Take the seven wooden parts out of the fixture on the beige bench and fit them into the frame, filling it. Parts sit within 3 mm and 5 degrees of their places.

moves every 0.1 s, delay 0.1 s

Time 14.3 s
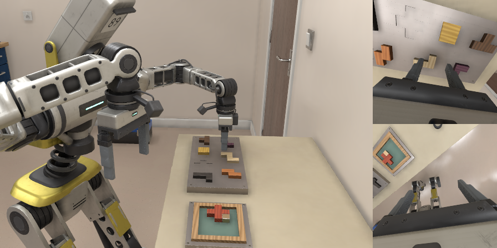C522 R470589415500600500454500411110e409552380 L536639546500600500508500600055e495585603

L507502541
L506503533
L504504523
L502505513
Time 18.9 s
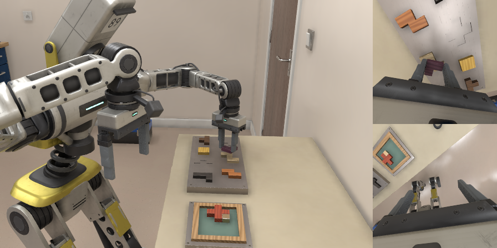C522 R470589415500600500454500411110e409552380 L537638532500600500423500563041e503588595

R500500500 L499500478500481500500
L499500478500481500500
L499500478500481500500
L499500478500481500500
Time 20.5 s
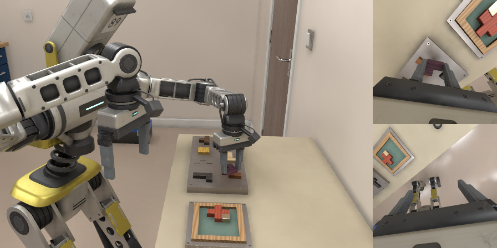C522 R470589415500600500454500411110e409552380 L536638493500600500411500455041e519595562

L499500478500482499500
L498500478500481500500
L499500478500481500500
L500500478500481500500
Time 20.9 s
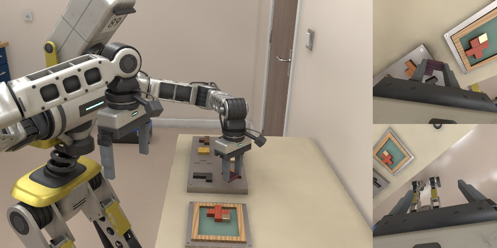C522 R470589415500600500454500411110e409552380 L535638484500600500426500432041e520596553

L499500478500481500500
L499500477499481500500
L499500477499481500500
L499500478500481500500
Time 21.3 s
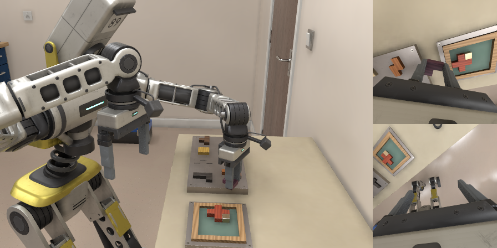C522 R470589415500600500454500411110e409552380 L535638474500600500449500414041e520596544

L499500478500481500500
L499501479500482500500
L499502480500483499500
L499504483500486499500
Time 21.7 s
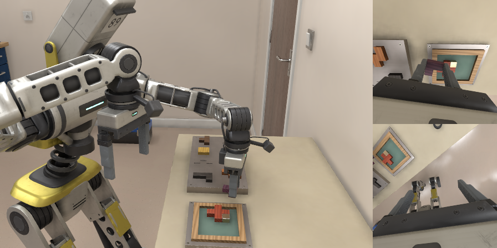C522 R470589415500600500454500411110e409552380 L534638465500600500475500403041e520596534

L499507487499489500500
L500509492499493500500
L500509496500497500500
L500508499
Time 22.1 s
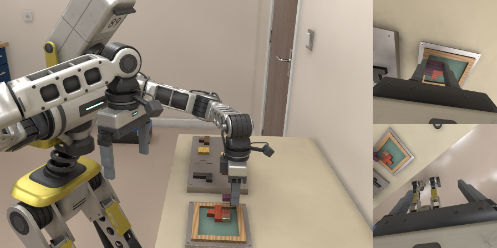C522 R470589415500600500454500411110e409552380 L534641459501600500492500400041e518597528

L500506500
L500504500
L500503500
hold
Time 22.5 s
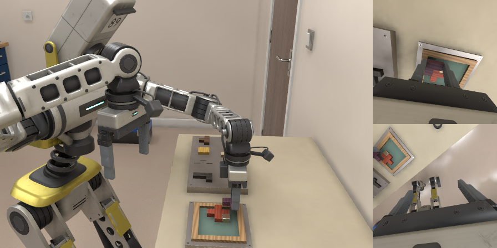C522 R470589415500600500454500411110e409552380 L534643459501600500492500400041e518598528

hold
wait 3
L500502501500499500500
L500504501
L500505501
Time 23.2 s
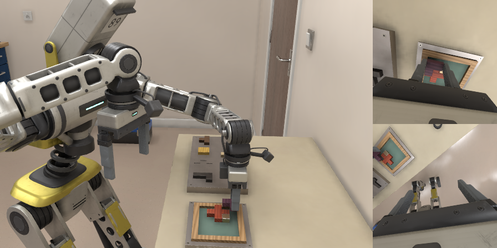C522 R470589415500600500454500411110e409552380 L534644459501600500493500400041e518599528

L500504500
L500504500
L500504500
L499503499
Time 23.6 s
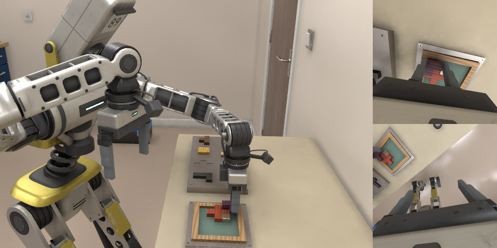C522 R470589415500600500454500411110e409552380 L534646459500600500493500400041e518600529

L499502499
L499503499
L500504500
L500505500
